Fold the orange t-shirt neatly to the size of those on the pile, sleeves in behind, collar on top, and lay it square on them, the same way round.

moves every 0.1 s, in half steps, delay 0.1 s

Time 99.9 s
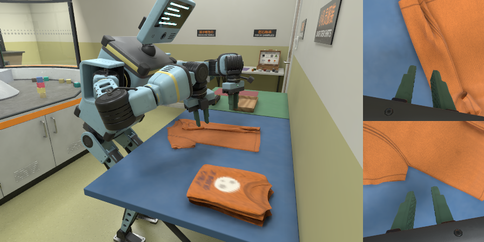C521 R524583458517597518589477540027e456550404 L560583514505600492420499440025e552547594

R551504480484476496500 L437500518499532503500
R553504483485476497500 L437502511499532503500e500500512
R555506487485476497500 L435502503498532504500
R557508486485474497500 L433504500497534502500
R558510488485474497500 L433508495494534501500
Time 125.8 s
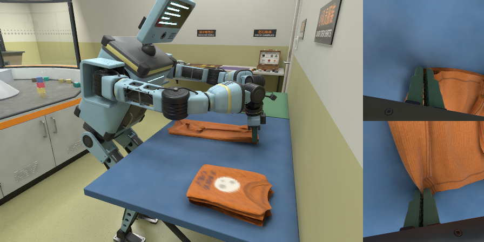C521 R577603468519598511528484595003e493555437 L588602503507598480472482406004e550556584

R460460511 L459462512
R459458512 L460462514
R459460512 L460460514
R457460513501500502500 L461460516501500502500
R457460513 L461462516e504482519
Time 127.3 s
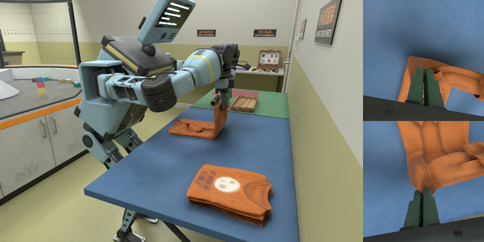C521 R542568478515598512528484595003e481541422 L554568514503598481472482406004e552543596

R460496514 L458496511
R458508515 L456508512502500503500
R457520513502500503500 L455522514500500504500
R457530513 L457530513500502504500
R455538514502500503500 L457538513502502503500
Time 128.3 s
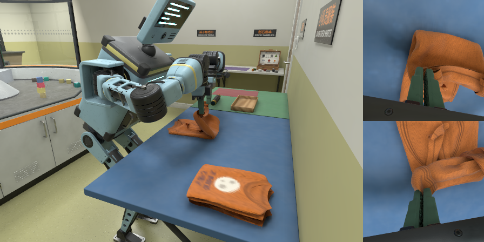C521 R520581485510598515528483595003e473551414 L531581521498598483472483406004e552552601

R455536514502500503500e485512490 L457538513502500503500e499516505
R457534513502500503500 L457534513502500503500
R456536512502500503500 L455534514502502503500
R455536514502498503500 L455536514502502503500
R455536514500498504500 L454536513500500504500
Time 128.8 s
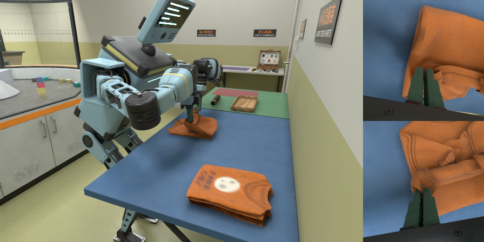C521 R506592489507598516528483594003e469556412 L518592525494599484472483405004e551558602

R457534513500500504500 L457534513500500504500
R459530512502500503500 L461530513
R465526511 L465528511501502502500
R474522508501500502500 L472522507
R482514506 L482514506501500502500
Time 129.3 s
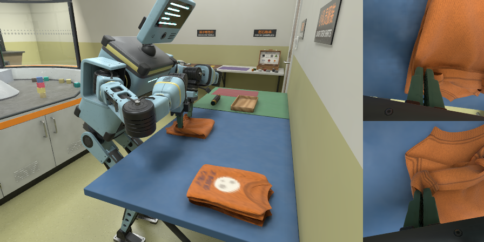C521 R497600491505598517528483594003e467561411 L509600527492599485472483406004e550563601

R490506503 L492506502
hold
hold
hold
R500500500500500500510 L500500500500500500507
R501500502500500500525 L500500500500500500523
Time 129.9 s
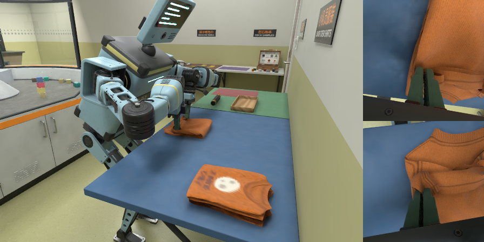C521 R495601492504598517528483594006e467561411 L507601528492599485472483405007e550564601

R501498502 L500498500
R503492501 L500492500500500500507
R502476499502498499500 L501476502498500501500
R502462496503498498500 L503462501497500502500
R504462495505500497500 L504462500495502503500
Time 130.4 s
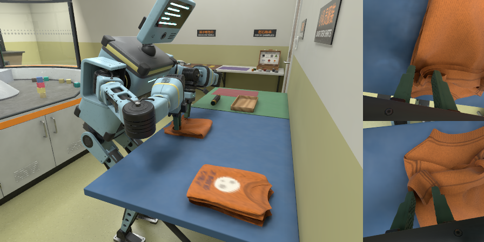C521 R496597492505598518527482594028e467559411 L507597528491598484472482406028e550561601

R504470495505504497500 L506470499494502501500
R504482495504508500500 L508480498495506499500
R504490495504512502500 L506490499495512499500
R506494494504516502500e492492493 L508496498496516498500
R506496494504522502500e493492495 L508496498495522496500
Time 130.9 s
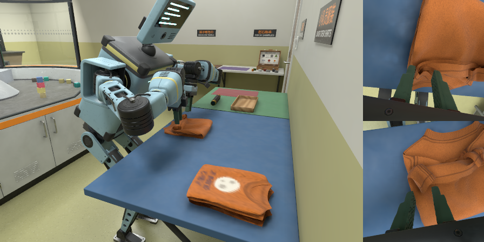C521 R497591491506597521534478591028e465556409 L509592528490597480466477409028e551560603

R504496495503526505500e493494495 L507494496496526493500e503492505
R504496495504530507500 L508496498496530493500e500490504
R506498494504534507500 L508498498496532493500
R506498494504536507500 L505498497496534493500
R505498497503536505500 L505498497495536491500
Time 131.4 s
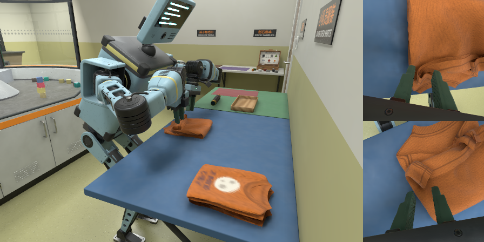C521 R498591489507597523558477578028e463556408 L511591527490597478442477422028e551558604

R505498497503536505500 L505498497495536491500
R505498497502536508500 L505498497497536490500
R505498497502536508500 L505498497498536492500
R505500497504534507500 L505500497498534492500
R505500497503530505500 L503500498496530493500
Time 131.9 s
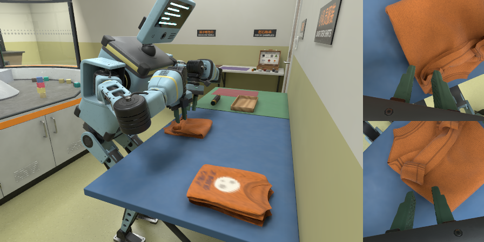C521 R500590488509597522582480553028e463555408 L512590526491597478418480447028e551558604

R504500500503528505500 L502500496496528493500
R504500500503528505500e500492500 L502500496496528493500
R504502500503528505500 L502502496497528495500
R505502501501528506500 L502502496499528494500
R505502501502528508500 L501502495498528492500
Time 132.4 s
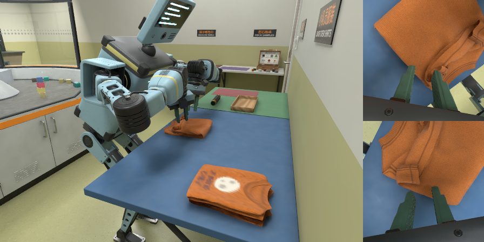C521 R501590488509597522595485526028e463555408 L513590525491597478405485474028e551559604

R505502501503528505497 L501502495496526493497
R504504502503528505500 L501504495497526495500
R505504504503528505500 L501504495499528494500
R505504504504528507500 L500504493499528494500
R505504504504526507497 L500504493496528493497
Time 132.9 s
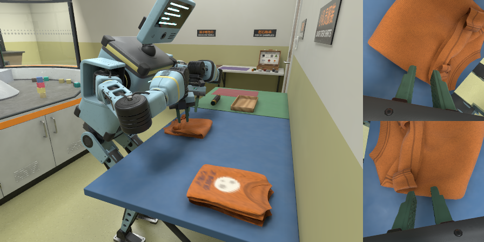C521 R502591489509597523600490500025e464555409 L513591523491597478400491500025e551559602

R505504504501526506500 L499504491496528493500
R506504506501528506500 L500504493499526494500
R503504505503526505500 L500504493499524494500
R503504505503522505500 L499504494497522495500
R502504503502516503500 L499504494498516497500
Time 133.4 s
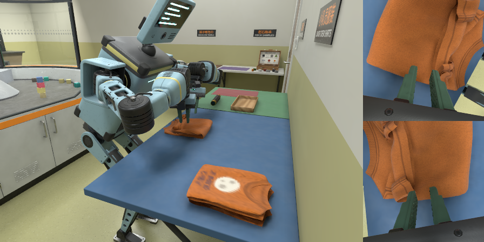C521 R503592490509597523597496478022e466556410 L513592522491597478403496522022e551560600

R504502502501510502500 L501502497499510498497
L500500500499506498497
L500500500
R498500501500500500500
Re499492498
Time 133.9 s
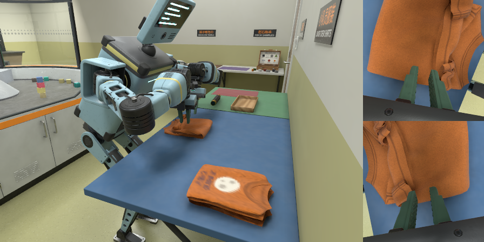C521 R504593491509597523596497472022e466557410 L513593521491597478404498529019e551560600

R500500500
hold
hold
R500504500 L500504500
R502510499 L499508498
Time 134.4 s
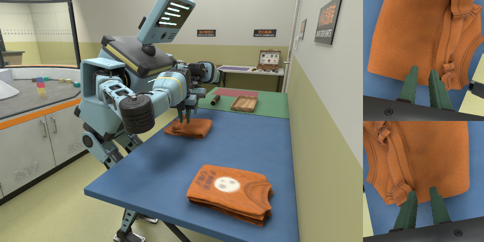C521 R504593491509597523596497472022e466556410 L513593521491597478404498529019e551560600

R502516499 L499514498
R503520501498500501500 L501520497502500499500
R503522501 L501524497
R503526501 L501528497
R503528501 L500528496e498508501
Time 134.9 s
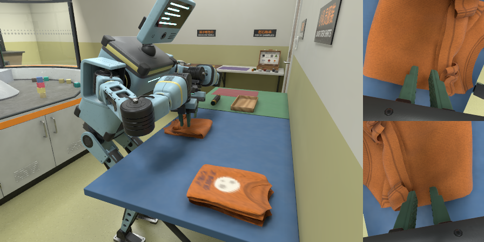C521 R505599491509597522596498472022e466559410 L513599520491597478404498529019e550564600

R504528500498502501500 L500528496
R504524500498500501497 L502524496502500499500
R502522499 L502522499
R502516499 L499516498
R502510499 L499510498
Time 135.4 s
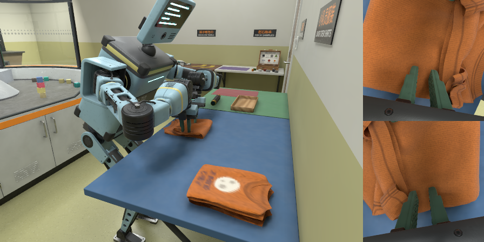C521 R505605491508597521596498472019e466562411 L513605519492597479404498529019e550566600

R501506502 L499506498
hold
L500500500
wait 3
L500502500
R500502500
L500502500
L500502500
hold
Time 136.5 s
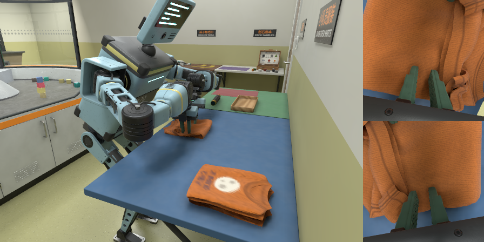C521 R506605491508597521596498472019e466563411 L513605519492597479404498529019e549566600

R500502500 L500502500
hold
L500502500
R500502500
R500502500500502500510 L500502500500500500509
R496502500 L496502500
R492502502500500500514 L492502502500500500510
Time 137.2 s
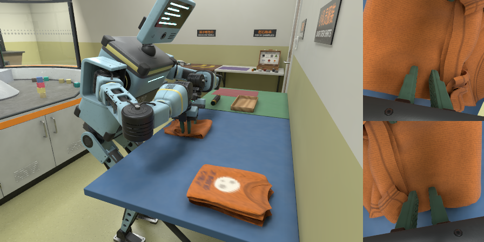C521 R505606491508597521596498471029e466563411 L513606519492597479404498529028e549567600

R492502502 L492502502
R492502502500500500508 L492502502500500500508
R490502503 L490502503
R490502503500500500509 L490502503501500502509
R490502503 L489502502
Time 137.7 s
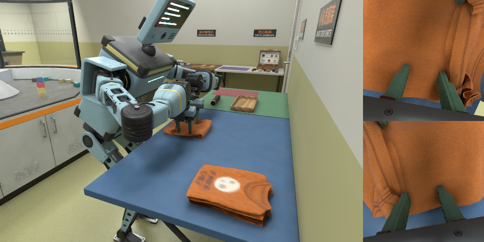C521 R503606492509597521596498471053e465563411 L511606520492597479404498529053e549567599

R492502502500500500508 L492502502500500500508
R490502503 L490504503
R490500503500500500509 L490502503500500500509
R490502503 L490502503
R492502502500500500508 L492502502500500500508
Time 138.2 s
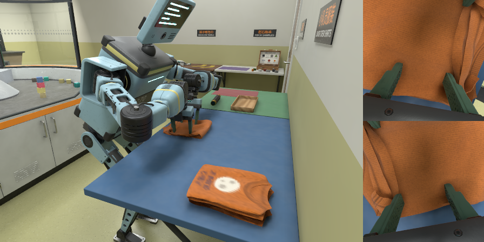C521 R500606492509597521596498471069e465563411 L508606521492597479404498529069e549567599

R490502503 L490502503
R490502503500500500509 L490502503501500502509
R490502503 L490504503
R490502503498500501508 L492502502500500500508
R490502503 L490502503
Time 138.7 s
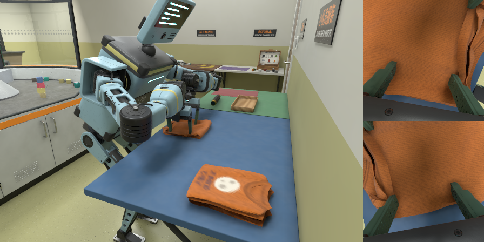C521 R498606493509597521596498471093e465564411 L506606521492597479404498529093e549568598

R490502503500498500509 L493502504500498500509
R490502503 L490502503
R490502503500500500509 L490502503501500502509
R490502503 L490502503
R490502503 L492502502
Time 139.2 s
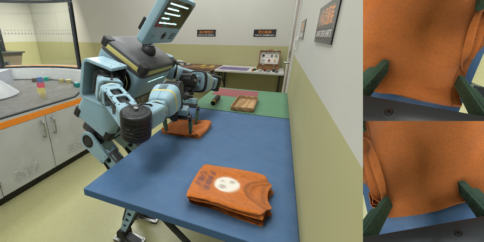C521 R496606494508597521596498471110e465564411 L503606522492597479404498529110e549568597

hold
hold
hold
R500500500 L500500500
R500490500 L500492500
R500480500 L501482502
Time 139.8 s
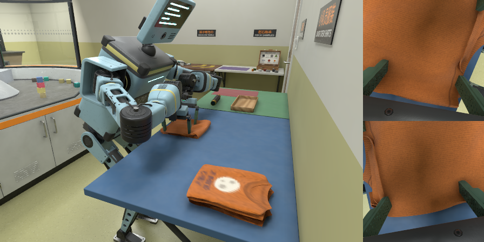C521 R495606494508598521596498471110e465564411 L503606522492597479404498529110e549568597

R500468500 L501468502
R503460501500498500496 L503460501500500500496
R508460498 L508460498501500502497
R515466494501500502488 L517466497502502503487
R526472489504502507500 L533472493503504505500
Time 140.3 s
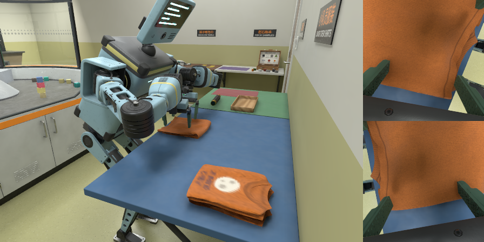C521 R496597494508598521596498472099e466558411 L504597522490597480404497529107e550563596

R538476485505502509485 L547476489504506507473
R546482480504502511500 L558480488504506507500
R549486481504502511488 L561486486502506508487
R548492484503502510500 L559492487502506508500
R545498486502502508489 L555498487502506508489
